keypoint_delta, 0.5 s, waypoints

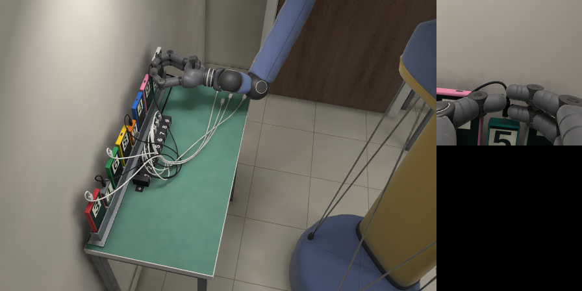R -179 931 1032, -98 -2 19, 19 -6 98, 0, tips 0 -16 158, 15 5 160, -15 9 160. Base. Camera 1889, 3 79 61, 100 -4 0

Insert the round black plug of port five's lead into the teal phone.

R498506501501499503499500494t500505498i500496498m500495498 B500500500
